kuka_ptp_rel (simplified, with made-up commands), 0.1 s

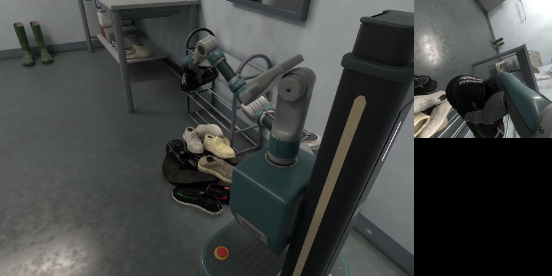R joints 82 27 -31 60 30 -86 -16, 749 -303 544, 17 -38 -91, 96 27 7, 63, tips 29 1 125, 21 81 128, 3 76 126, -14 75 122, -28 70 109. Torso joints 50. Base. Camera -218 517 1057, 60 -57 -57, -68 -73 2

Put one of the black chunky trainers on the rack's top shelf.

PTP_REL {A1 3.31, A2 -0.81, A3 -0.45, A4 -4.80, A5 -1.47, A6 0.91, A7 -0.32}
GRIP(47.6)
